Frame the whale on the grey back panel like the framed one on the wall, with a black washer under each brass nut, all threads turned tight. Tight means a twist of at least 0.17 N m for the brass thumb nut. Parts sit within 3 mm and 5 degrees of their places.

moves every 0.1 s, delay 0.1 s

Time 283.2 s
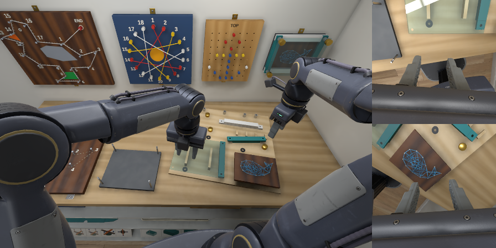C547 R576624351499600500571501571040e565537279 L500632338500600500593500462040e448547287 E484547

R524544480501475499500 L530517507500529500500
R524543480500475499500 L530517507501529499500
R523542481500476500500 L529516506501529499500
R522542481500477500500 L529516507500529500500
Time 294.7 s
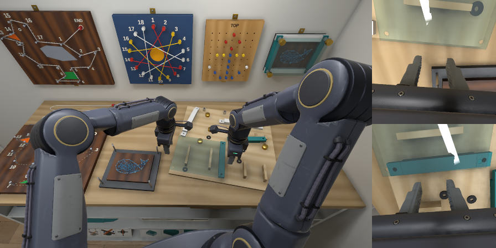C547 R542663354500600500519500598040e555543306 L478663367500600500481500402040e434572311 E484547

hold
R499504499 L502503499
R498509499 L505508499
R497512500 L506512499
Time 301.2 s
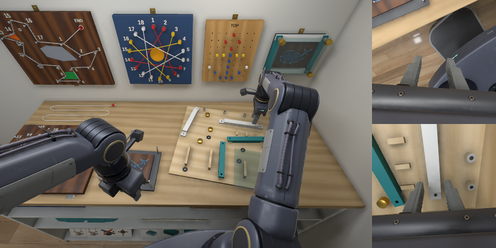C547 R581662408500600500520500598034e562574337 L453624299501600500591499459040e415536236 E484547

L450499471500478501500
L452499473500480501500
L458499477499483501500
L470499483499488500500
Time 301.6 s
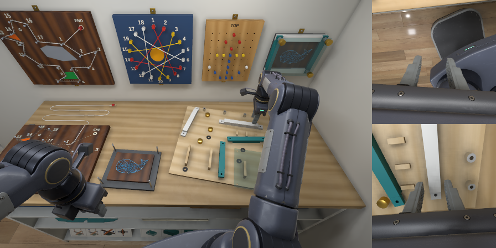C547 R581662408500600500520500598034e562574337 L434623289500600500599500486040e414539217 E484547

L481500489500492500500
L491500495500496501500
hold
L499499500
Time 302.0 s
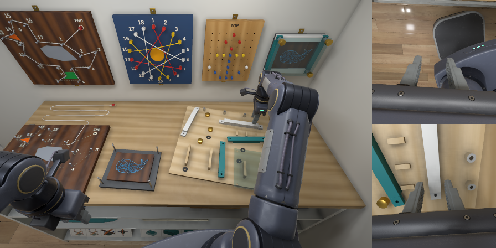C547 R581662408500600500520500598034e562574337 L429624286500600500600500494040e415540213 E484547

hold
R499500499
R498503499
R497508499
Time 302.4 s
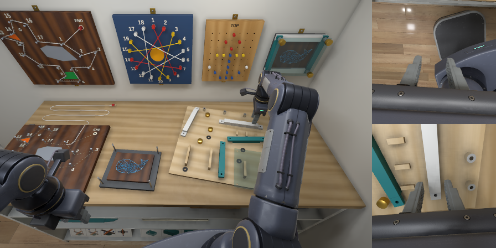C547 R581662408500600500520500598034e562574337 L429624286500600500600500494040e415540213 E484547

R495513500
R494516500
R496513500
R498508499
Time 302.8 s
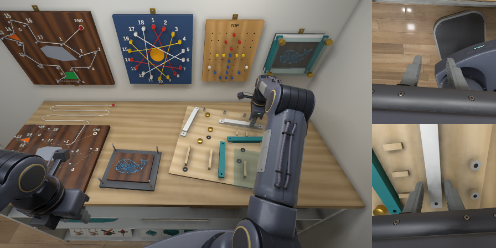C547 R579668408500600500520500598034e561577339 L429624286500600500600500494040e415540213 E484547

R500505499
R500504499
R500502499
hold
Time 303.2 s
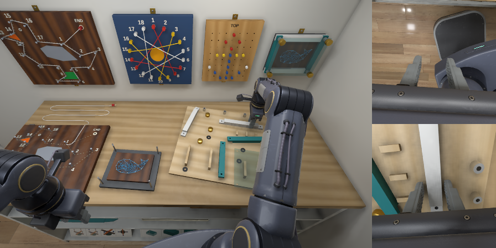C547 R579670408500600500520500598034e562578339 L429623286500600500600500494040e415540213 E484547

hold
R500499499500500500479
hold
hold
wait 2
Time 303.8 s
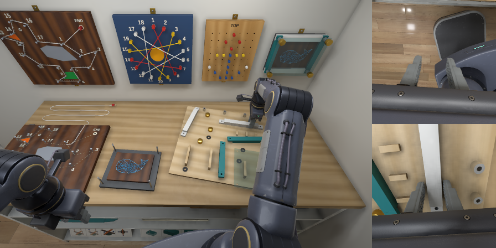C547 R579671408500600500520500598023e562578339 L429623286500600500600500494040e415540213 E484547

hold
R499497499
R499492499
R500484499
R500471499
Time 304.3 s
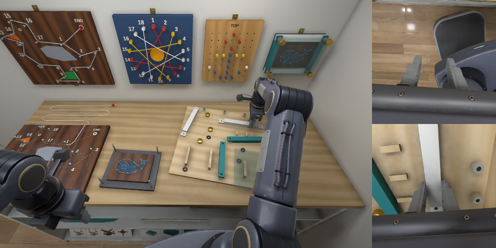C547 R579669408500600500520500598023e562576339 L429623286500600500600500494040e415540213 E484547

R498461499
R487459496
R474467491500499501500
R458479487
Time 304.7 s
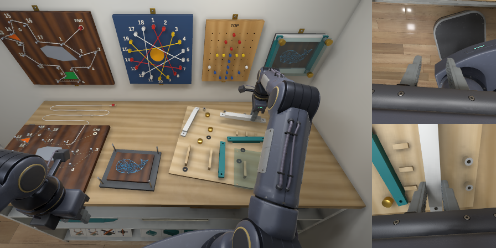C547 R575655407500600500520500598023e559568334 L429623286500600500600500494040e415540213 E484547

R449492484500498500500
R443499483
R442499482499498500500e475483491
R443499482e475486492
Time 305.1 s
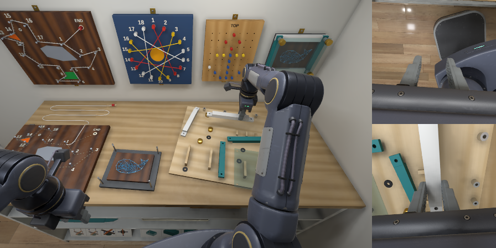C547 R555651401500600500518500598023e550559329 L429624286500600500600500494040e415540213 E484547

R444499483500498500500e477488492
R443499483e477490492
R444499483500498501500
R443499483
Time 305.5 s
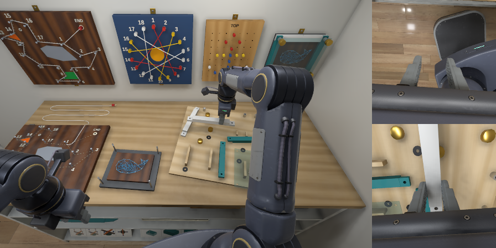C547 R531651395500600500515500599023e541555326 L429624286500600500600500494040e415540213 E484547

R445499483500498500500
R443499482500498500500
R443499482
R444499483500499501500
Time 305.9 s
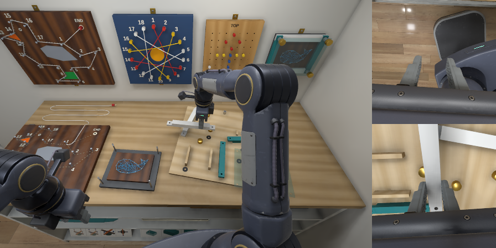C547 R508651388500600500513500599023e531553324 L429623286500600500600500494040e415540213 E484547

R444499483500498501500
R444499483
R444499483500498500500
R445500483500498500500e466507496
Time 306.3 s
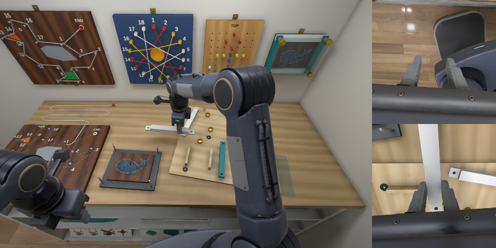C547 R485651381500600500511500599023e520555323 L429623286500600500600500494040e415540213 E484547

R445500483
R448499484500499501500
R455500486500498501500
R469502490
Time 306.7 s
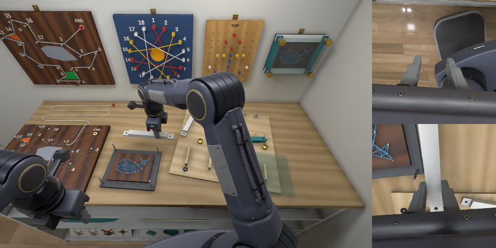C547 R463651375500600500509500600023e507558321 L429624286500600500600500494040e415540213 E484547

R481503494
R492502497
hold
hold
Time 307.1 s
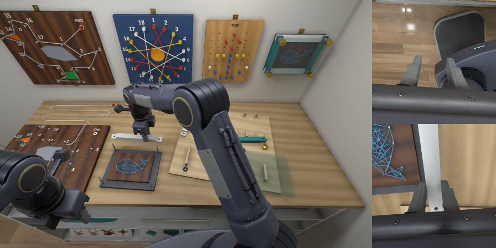C547 R455653373500600500507500600023e504560321 L429624286500600500600500494040e415540213 E484547

hold
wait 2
R503499500
hold
hold
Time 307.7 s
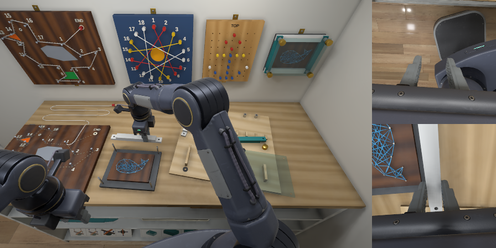C547 R455653373499600500507500600023e504560321 L429624286500600500600500494040e415540213 E484547

hold
R498499494
R496500488
R495502486
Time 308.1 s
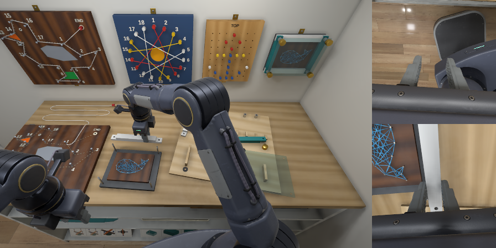C547 R455653371499600500507500600023e504559320 L429624286500600500600500494040e415540213 E484547

R496504489
R498505493
R500506496
R501507498
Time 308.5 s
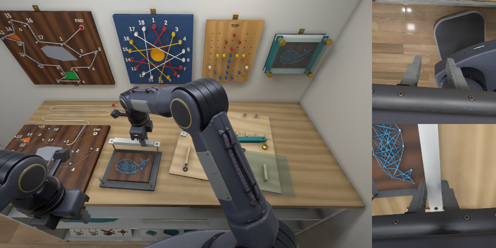C547 R453655368499600500507500600023e503559319 L429624286500600500600500494040e415540213 E484547

R501507499
R501506499
R501506499
R501506500
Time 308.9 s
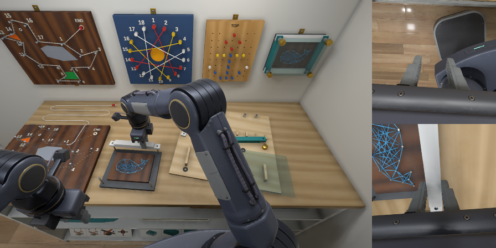C547 R453658368499600500507500600023e502560320 L429624286500600500600500494040e415540213 E484547

R501506500
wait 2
R500501499
R500500498
hold
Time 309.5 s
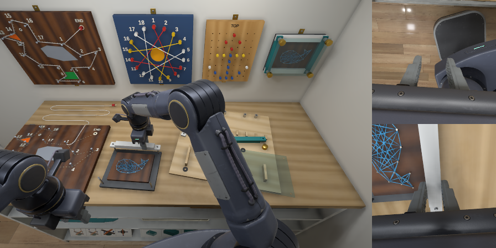C547 R453659368499600500507500600023e502561320 L429624286500600500600500494040e415540213 E484547

R502500499
hold
R502499501
R501499501
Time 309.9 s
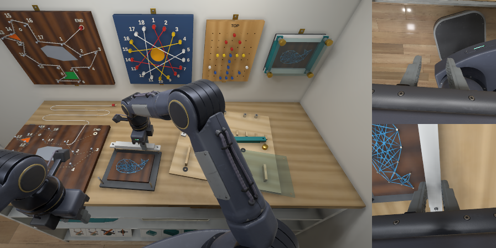C547 R453660368499600500507500600023e502561320 L429624286500600500600500494040e415540213 E484547

R500499501
R499499499
R500500498
hold
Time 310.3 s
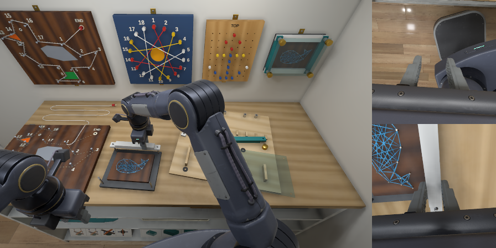C547 R453660368499600500507500600023e502561320 L429624286500600500600500494040e415540213 E484547

R502500499
hold
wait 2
R501503500
R501507501
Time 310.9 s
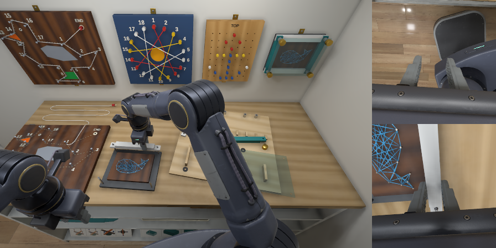C547 R453660368499600500507500600023e502561321 L429624286500600500600500494040e415540213 E484547

R501514500
R501517500
R501516500
R501511500
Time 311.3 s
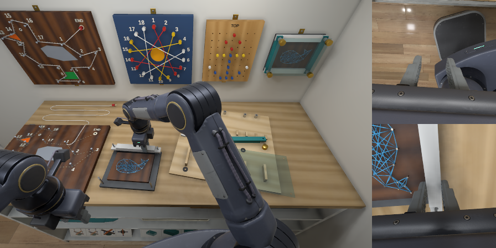C547 R453666368500600500507500600023e500564322 L429624286500600500600500494040e415540213 E484547

R501508500
R501506500
R501504500
hold
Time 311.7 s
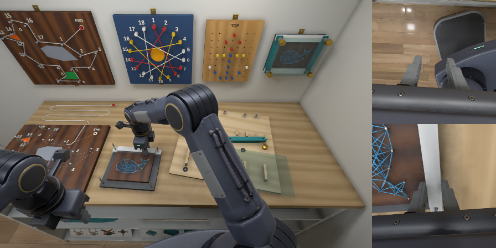C547 R453670368499600500507500600023e499566323 L429624286500600500600500494040e415540213 E484547

hold
R501500499500500500511
hold
hold
hold
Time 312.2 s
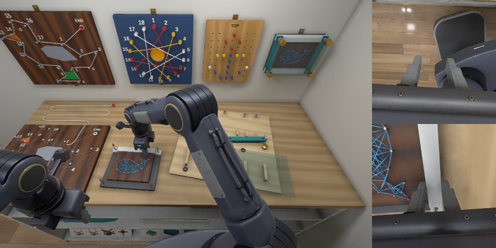C547 R453670368500600500507500600034e499566323 L429624286500600500600500494040e415540213 E484547

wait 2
R501496500
R501490500
R501479499
R500467499
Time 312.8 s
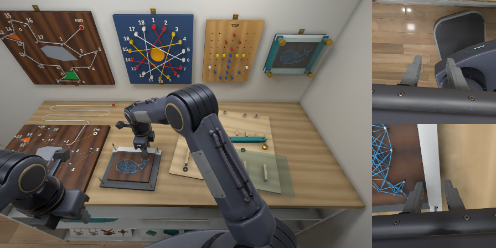C547 R453668368500600500507500600034e500564322 L429624286500600500600500494040e415540213 E484547

R505465503500506500500
R514472510500516500500
R522484517500525500500
R525493519500528500500
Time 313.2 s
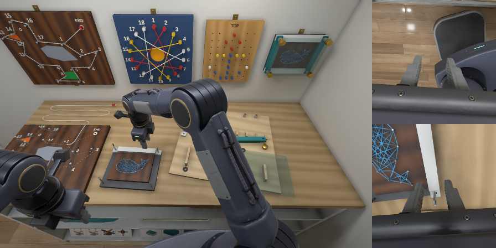C547 R457655371499600500521500598034e504559320 L429624286500600500600500494040e415540213 E484547

R527498520500530500500e502501502
R526500519500530500500e501502503
R525500519500529500500
R525499519500529500500
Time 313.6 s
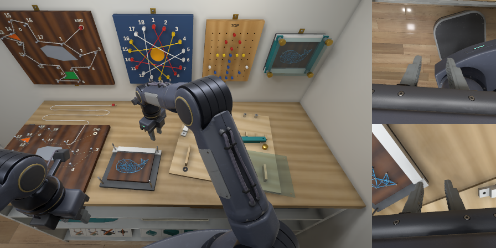C547 R467655379500600500560500580034e506559321 L429624286500600500600500494040e415540213 E484547

R526499520500529500500
R526499520500530500500
R525500519500530500500
R525500519500530500500
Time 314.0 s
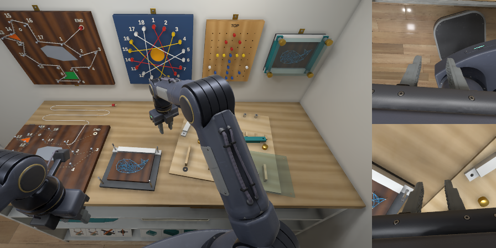C547 R477654387500600500588500548034e508561324 L429624286500600500600500494040e415540213 E484547

R526500519500529500500
R526499520500529500500
R526499520500530500500
R525500520500530500500
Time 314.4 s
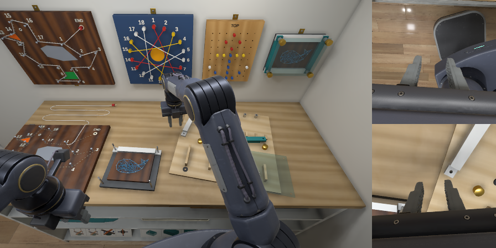C547 R487655396500600500600500507034e510564328 L429624286500600500600500494040e415540213 E484547

R524504518500528500500
R522512516500525500500
R517516512500519500500
R509516506500510500500
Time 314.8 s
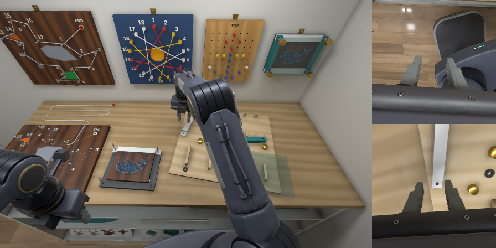C547 R497658403500600500595500469034e511570333 L429624286500600500600500494040e415540213 E484547

R503510502501504500500
R501504500
hold
hold
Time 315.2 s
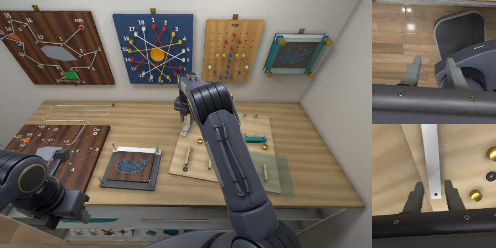C547 R498662404500600500593500463034e511571334 L429624286500600500600500494040e415540213 E484547

hold
hold
R499499499
hold
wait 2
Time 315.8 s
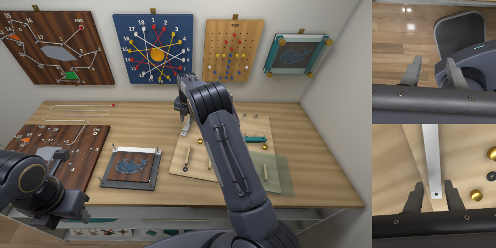C547 R498662404500600500593500463034e511571334 L429624286500600500600500494040e415540213 E484547

R502504501
R502509502
R503514504
R503515505500500500500
R503514503
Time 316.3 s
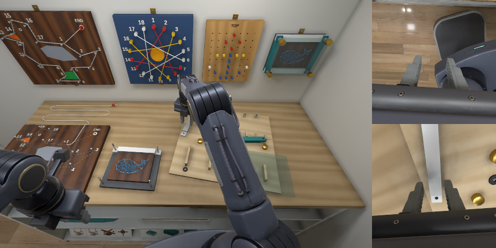C547 R499666406500600500593500463034e511575336 L429624286500600500600500494040e415540213 E484547

R501509501
R501505499
R501504499
hold
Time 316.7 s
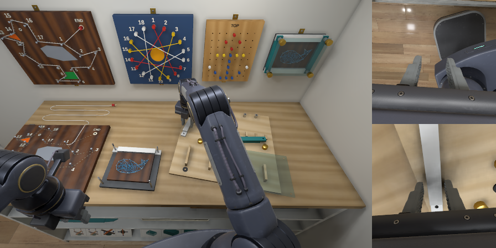C547 R499670406500600500593500463034e511577337 L429624286500600500600500494040e415540213 E484547

hold
hold
R500499499500500500479
hold
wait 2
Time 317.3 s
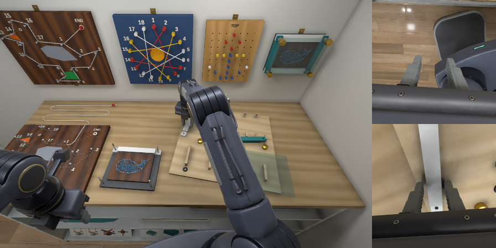C547 R499670406500600500593500463029e511577337 L429624286500600500600500494040e415540213 E484547

hold
hold
R501498500
R501493500
R501485499
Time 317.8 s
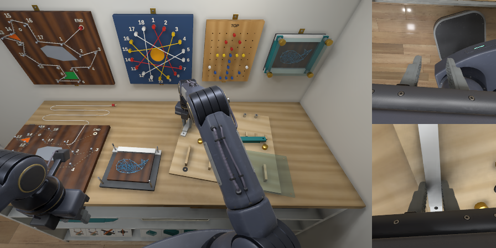C547 R499670407500600500593500463023e511577337 L429624286500600500600500494040e415540213 E484547

R500472499
R499462497500499500500
R495459491500493500500e498479485
R489466481500486500500e496476481
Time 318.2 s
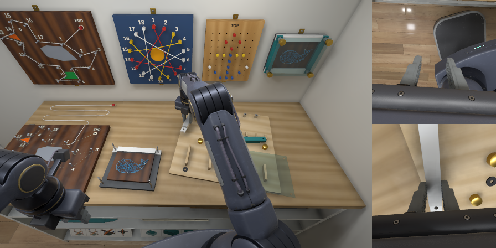C547 R499658406500600500593500464023e511570333 L429624286500600500600500494040e415540213 E484547

R481479470500479500500
R477492462500474500500
R475499458500470500500
R475499459500470500500
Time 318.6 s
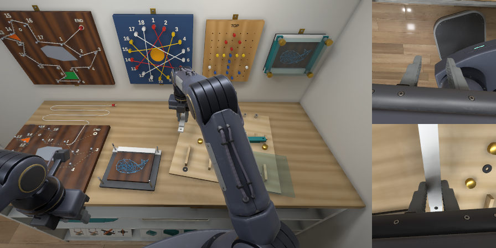C547 R491651394500600500600500495023e510559323 L429624286500600500600500494040e415540213 E484547

R474500458500469500500
R474499459500470500500
R475499459500470500500
R475499459500470500500
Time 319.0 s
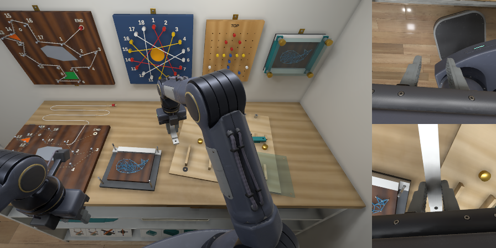C547 R480651377500600500592500538023e510552315 L429624286500600500600500494040e415540213 E484547

R475499457500470500500
R475499458500470500500
R474499458500470500500
R474499459500470500500
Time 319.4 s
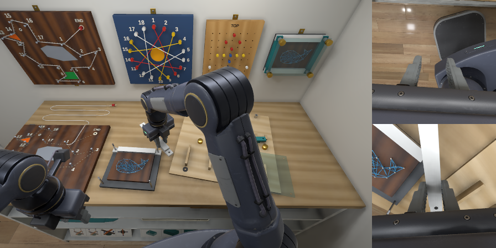C547 R469651360500600500567500574023e510548309 L429624286500600500600500494040e415540213 E484547

R474499459500470500500
R475499460500470500500
R476500460500472500500
R480500465500475500500
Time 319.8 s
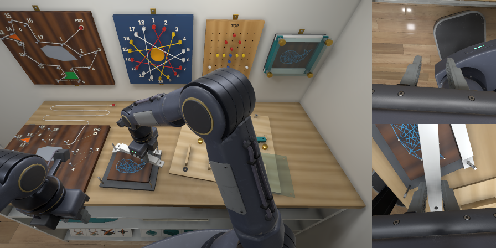C547 R458651343500600501530499595023e508546304 L429624286500600500600500494040e415540213 E484547

R486502476499483500500
R492503485499490501500
R497502493500496501500
R500500497
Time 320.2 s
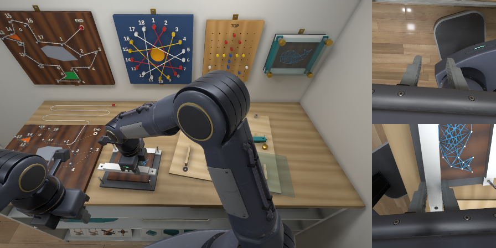C547 R453653334500600500508500600023e506546303 L429624286500600500600500494040e415540213 E484547

R501499500500500500500
hold
hold
hold
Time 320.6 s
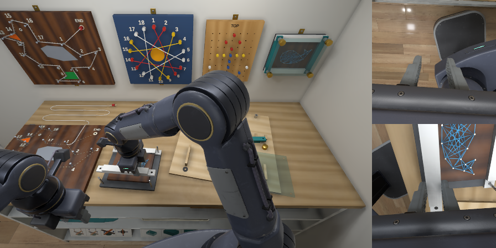C547 R453653335500600500508500600023e506546303 L429624286500600500600500494040e415540213 E484547

hold
R502499499
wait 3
R499500494
R496500488
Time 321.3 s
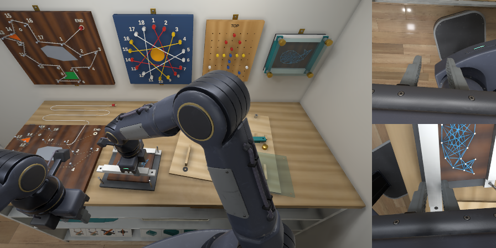C547 R453653334500600500508500600023e506546303 L429624286500600500600500494040e415540213 E484547

R495502486
R496504489e493500493
R498506493
R499506496
